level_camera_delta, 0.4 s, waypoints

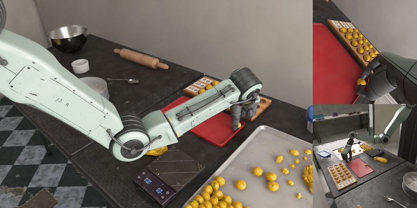R 249 590 725, 0 100 0, 45 0 89, 9, tips 27 36 150, 28 75 151, 8 52 90, -13 48 80. Base. Camera 614, -4 56 83, 100 7 0

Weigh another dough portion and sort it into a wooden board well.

R500500500500500500498t500501500i500497500m500500500r500500500 B500500500
